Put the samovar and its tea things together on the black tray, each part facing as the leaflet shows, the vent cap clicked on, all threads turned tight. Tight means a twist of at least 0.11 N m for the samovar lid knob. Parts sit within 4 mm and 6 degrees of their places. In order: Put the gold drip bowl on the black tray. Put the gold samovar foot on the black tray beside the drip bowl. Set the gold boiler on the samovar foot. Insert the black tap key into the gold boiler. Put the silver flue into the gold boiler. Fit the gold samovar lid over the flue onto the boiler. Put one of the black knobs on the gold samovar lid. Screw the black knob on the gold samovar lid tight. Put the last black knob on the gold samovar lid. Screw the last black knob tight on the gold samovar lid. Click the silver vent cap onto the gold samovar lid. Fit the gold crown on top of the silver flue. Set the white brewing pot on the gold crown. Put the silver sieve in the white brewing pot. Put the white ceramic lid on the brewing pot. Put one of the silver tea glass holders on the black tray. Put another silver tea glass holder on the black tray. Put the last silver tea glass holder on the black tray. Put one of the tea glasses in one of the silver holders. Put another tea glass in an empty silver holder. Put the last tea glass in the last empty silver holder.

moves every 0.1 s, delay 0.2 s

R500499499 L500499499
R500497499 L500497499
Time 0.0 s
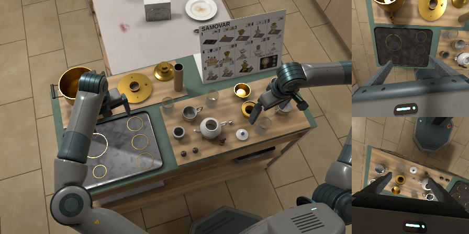C566 R589758370500600500411500454128e672704375 L441757362500600500588500547128e434701278

R500492499e498493501 L500492499e501494503
R500484499e499485501 L501484499e501486503
R500474499e499477501 L501474498e501477503
R501467498e498472501 L501467498e502472503
R501464498e498470501 L500464498e502470503
R500465499e498469501 L500465499e502469503
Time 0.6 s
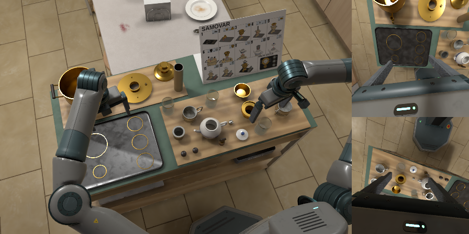C566 R589753370500600500411500454128e672698375 L441751362500600500589500547128e434695278

R500467499e498469501 L500467499e502470503
R500470499e498471501 L500470499e502471503
R500471499e498472501 L500470499e502473503
R500473498e498474501 L501473499e501475503
R500473498e498474501 L501473499e501475503
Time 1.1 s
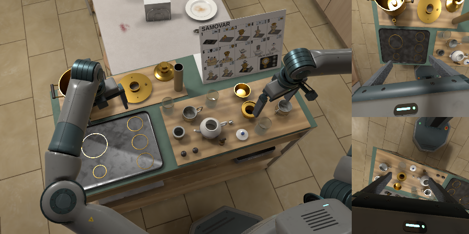C566 R589739370500600500411500454128e672686374 L441738362500600500589500547128e434683278

R500473498e498474501 L501473499e501475503
R500476499e499475502 L500475499e500476503
R500482499e499479502 L500481498e500480502
L500490498
hold
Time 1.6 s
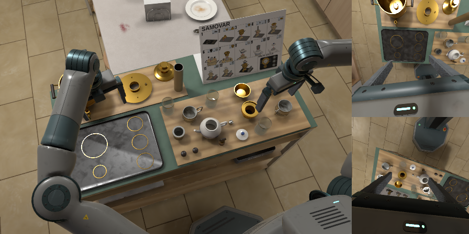C566 R589729370500600500411500453128e672675375 L441728362500600500589500547128e434672278

R501498499
hold
hold
hold
B500501500
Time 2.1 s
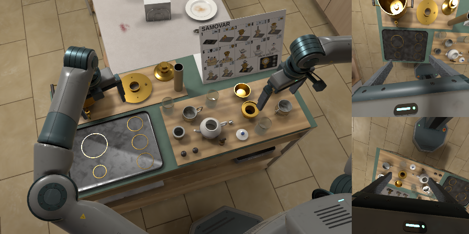C566 R589728370500600500411500454128e672674374 L441726362500600500588500547128e434671278

B502507498
B505516495
B509527492
B512536490
B515544488
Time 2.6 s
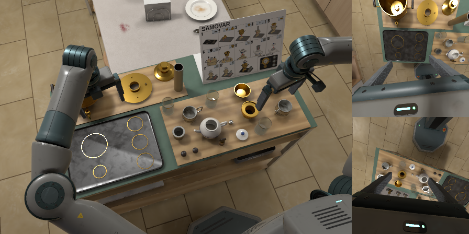C566 R585728369499600500411499455128e668674372 L438726363499600500589501545128e428671278

B517551486
B519557483
B520561482
B521565481
B522567481
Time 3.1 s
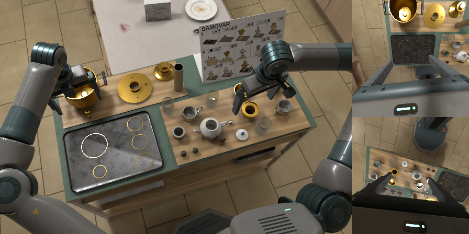C566 R563727365500600500409500460128e647674363 L415726366500600500591500540128e402671283

B523567480
B522566481
B521564482
B519560483
B518554484
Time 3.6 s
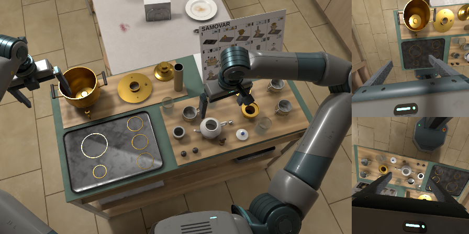C566 R535727360500600500406500466128e619674353 L388726372500600500594500534128e369671290

B516547486
B513539489
B510531491
B507521494
B504512497
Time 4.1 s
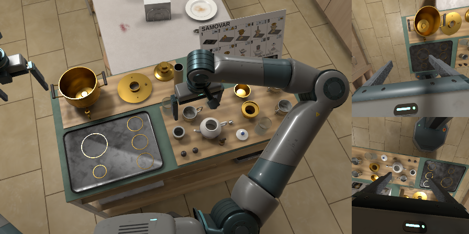C566 R516727359500600500404500471128e600674347 L369727377500600500596500530128e347671296

R503499499
hold
hold
hold
hold
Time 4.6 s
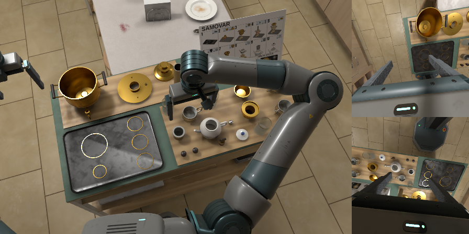C566 R515727358500600500404500471128e597674347 L368726378500600500596500529128e345671296

hold
hold
hold
hold
R506507505500502500470
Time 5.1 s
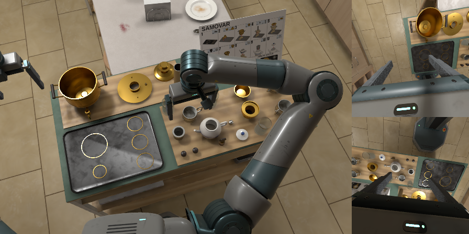C566 R514727358500600500404500471128e597674347 L368726378500600500596500529128e345671297

R513515512500504500500
R523528523500507500500
R531536530500509500500
R537543536500510500500
R539545537501510500500e523530489
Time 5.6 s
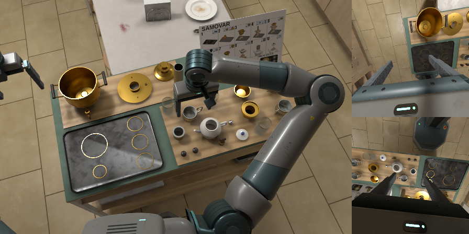C566 R520734365500600499403500477098e602680345 L368726378500600500596500529128e345671297

R540547538501511500500e521527488
R539546538501511500500
R539546538501511500500
R539546539501511499500
R539547539501511499500
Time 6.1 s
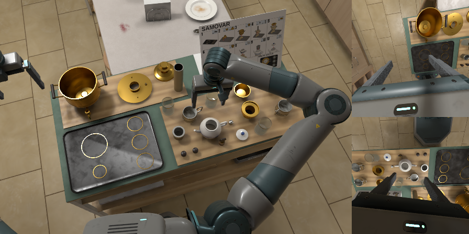C566 R535753380499600499400499492098e611691341 L368726378500600500596500529128e345671297

R540547539501511499500
R539546539501511500500
R539546539502511500500e501516501
R539546539502511500500e498515504
R539546539502511499500e496514505
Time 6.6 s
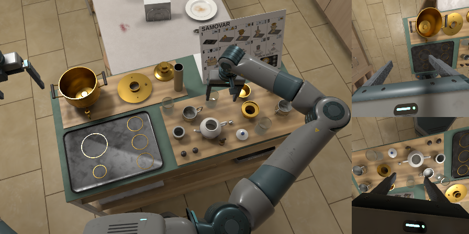C566 R551772396500600499400500507098e614700339 L368726378500600500596500529128e345671297

R539546539501511500500e493515508
R538546539501512500500e489515512
R538546540501512500500
R538545540502511499500
R538546540502511499500
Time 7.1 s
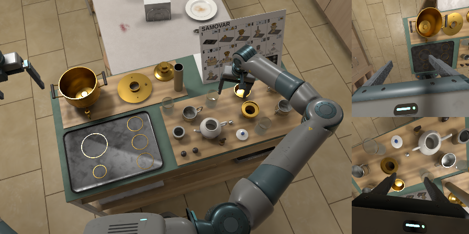C566 R566790411499600499402500521098e612704341 L368726378500600500596500529128e345671297

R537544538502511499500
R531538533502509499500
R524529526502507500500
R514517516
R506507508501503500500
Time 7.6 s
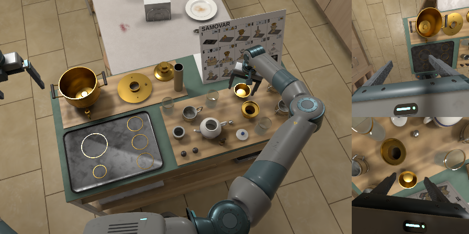C566 R581809427500600499407500536098e604714349 L368726378500600500596500529128e345671296

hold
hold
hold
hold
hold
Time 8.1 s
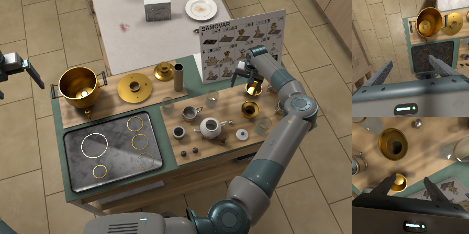C566 R583811429500600500408500538098e602716350 L368726378500600500596500529128e345671296

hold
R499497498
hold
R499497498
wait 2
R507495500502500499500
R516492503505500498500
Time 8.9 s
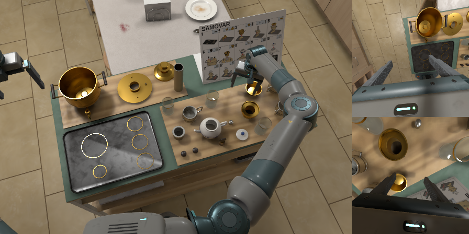C566 R583811429500600500408500538098e602715350 L368726378500600500596500529128e345671296

R531489506508500497500
R540489508511500496500
R537496508512500495500
R527504506510500496500
R513507503507500497500
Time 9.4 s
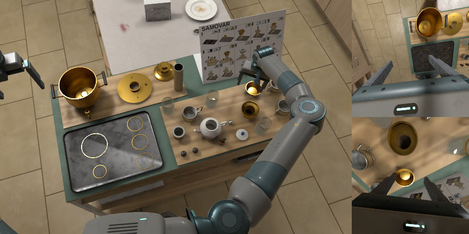C566 R594808431504599510408500538098e608714344 L368726378500600500596500529128e345671296

hold
hold
hold
hold
R500506499500499500500
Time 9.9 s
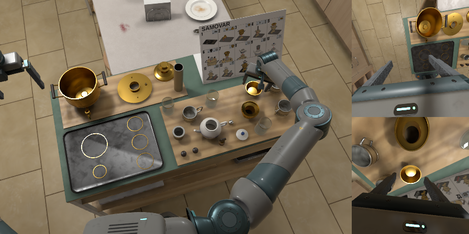C566 R598810433506598516408500538098e610715343 L368726378500600500596500529128e345671297

R500514499
R500521500
R499522499
R499515499
R499508498
hold
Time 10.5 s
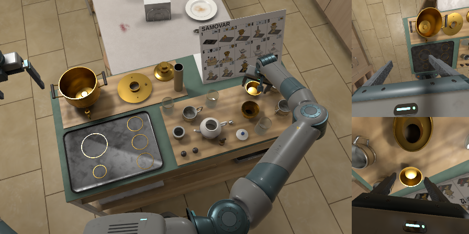C566 R598817433506599516407500537098e608718344 L368726378500600500596500529128e345671297

R500499499500500499460
R500499499500500500460
R500499499500500500460
R500499499500500500490
R500497499500500500490
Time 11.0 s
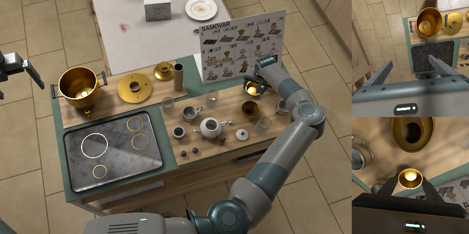C566 R598818433507598516407500537078e608718344 L368726378500600500596500529128e345671296

R500487499500500500490e499493501
R499474498e502486500
R495454497e507480495
R490440493e510475492
R479434488
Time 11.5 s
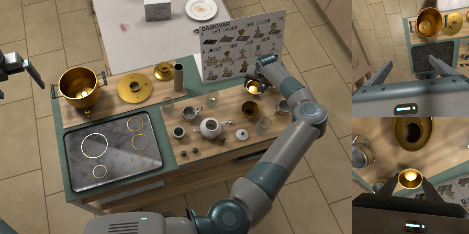C566 R598812433506599516407500537078e610715343 L368726378500600500596500529128e345671297

R468438481
R455450474
R446462469
R439476465
R435487462
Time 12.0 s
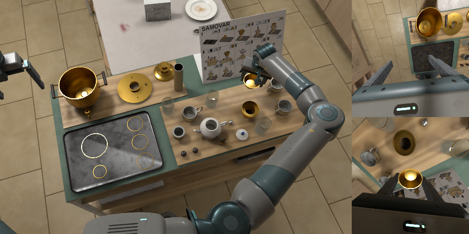C566 R585790426507598517407500537078e615706338 L368726378500600500596500529128e344671297

R434496461e492495508
R433502461
R433506461
R432508461
R433509461
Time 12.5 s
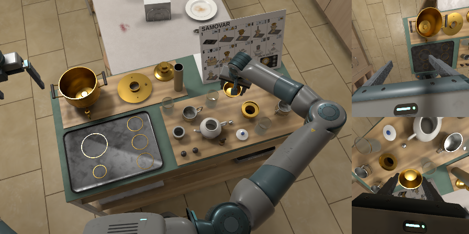C566 R559788411507598517407500538078e613704340 L368726378500600500596500529128e345671297

R433508461e470501527
R433508462e466500529
R434508461
R434508461
R434508461500500500500
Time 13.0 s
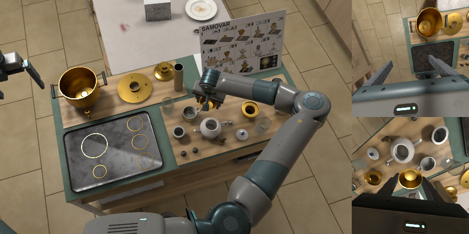C566 R532792396507598516407500538078e602704350 L368726378500600500596500529128e345671297

R434508462
R434508462e445505532
R434508462e441507531
R434508462e437506529
R434508461
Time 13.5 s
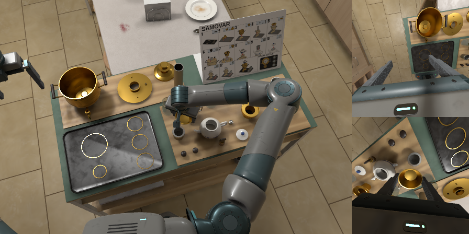C566 R509795383507598516407501538078e587706360 L368726378500600500596500529128e345671297

R435508461
R435508462
R435508462
R435508462
R435508462e423513506
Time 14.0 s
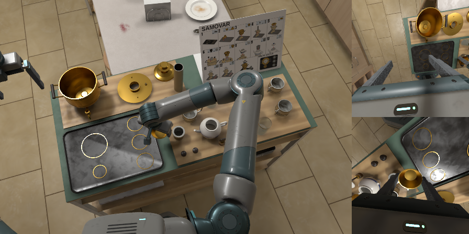C566 R479799367507598516407501538078e555711371 L368726378500600500596500529128e345671296

R434508462e423513502
R435508462e425512498
R435509462
R435508462
R435509462
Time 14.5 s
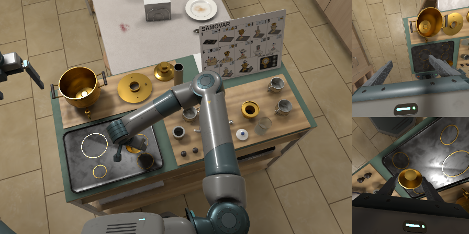C566 R456803353507598516407501538078e530715373 L367726378500600500596500529128e344671296

R436510462
R436513462
R439516464
R450518470
R464519478
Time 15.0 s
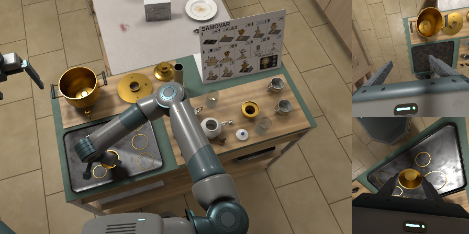C566 R429808338508598516407501538078e500721366 L367726378500600500596500529128e345671296

R480514487
hold
R498502498
hold
hold
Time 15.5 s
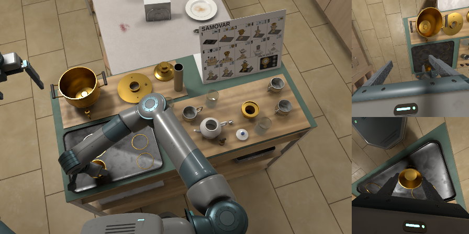C566 R417814331507598516407500538078e485727359 L368726378500600500596500529128e345671297

hold
hold
hold
R503499500
hold
R503499500
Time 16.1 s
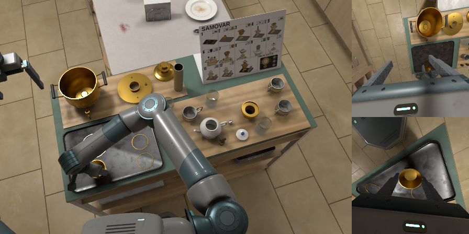C566 R417814331507598516407500538078e485727359 L367726378500600500596500529128e345671297

hold
hold
hold
R502503500
R502507500
R502511500
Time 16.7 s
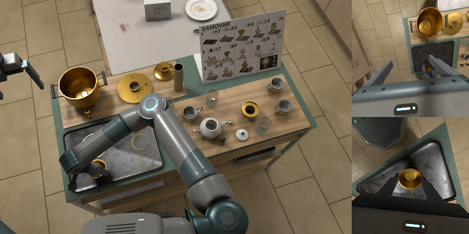C566 R417814331507598516407500538078e486727359 L367726378500600500596500529128e345671297

R501512499
R501511499
R501510499
hold
R501503499
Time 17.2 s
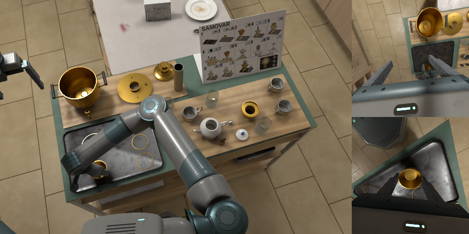C566 R418819332507598516407500538078e486730358 L367726378500600500596500529128e345671297

hold
hold
R501501499500500500514
hold
hold
hold
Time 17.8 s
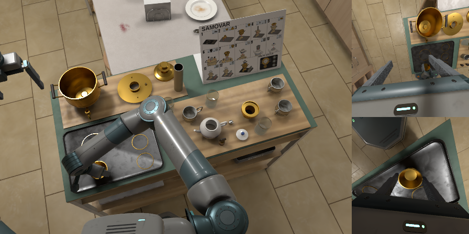C566 R418820331507598516407500538092e486731358 L367726378500600500596500529128e345671297

R502497500
R501488500
R502477502
R507468510502501499500
R514465522504501498500
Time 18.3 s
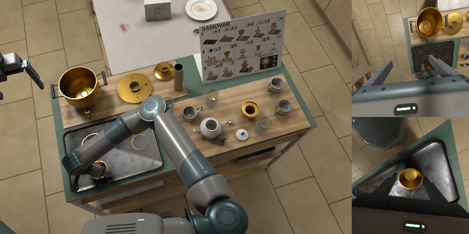C566 R418817332507598516407500537092e486729358 L367726378500600500596500529128e345671297

R523470539506502497500
R530478553508502497500
R535485562508503497500
R538490566509503496486
R538492567509503496500
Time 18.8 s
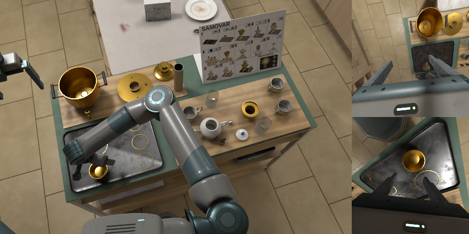C566 R426807347510597524408500540092e494720364 L367726378500600500596500529128e345671297

R538494566509503496500
R538495566508502496500
R538495566508502496500
R538495567508503496500
R538495567508503496500
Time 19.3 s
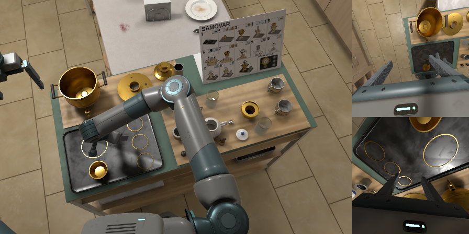C566 R439805371516593533410500543078e505715368 L367726378500600500596500529128e345671296

R538495566509503496500
R538495566509502496500
R538495566509502496500
R538495566508502496500
R538495566508503496500
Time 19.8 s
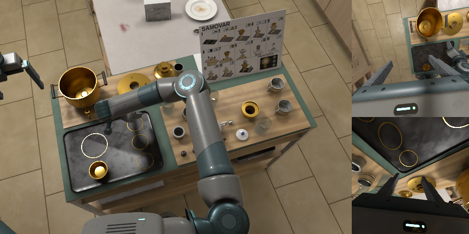C566 R454803399522588542411500546078e517712371 L367726378500600500596500529128e345671296

R538495566508503496500
R538495566508503496500
R538495566508502496500
R538495566509502496500
R538495565509502496500
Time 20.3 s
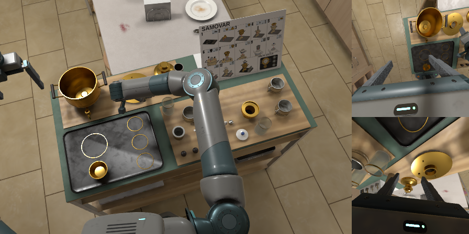C566 R470801428530581551413501550078e525711372 L368726378500600500596500529128e344671296

R538495565509502496500
R537494563508502496500
R532495555507502496500
R525495543506501497500
R515497526
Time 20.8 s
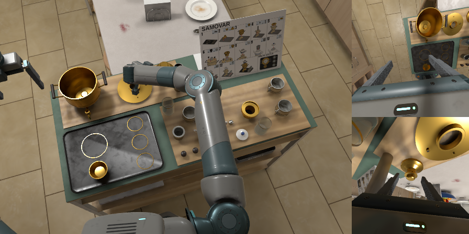C566 R485800454536573558415500553078e525714372 L368726378500600500596500529128e344671296

hold
hold
hold
hold
R501499499
hold
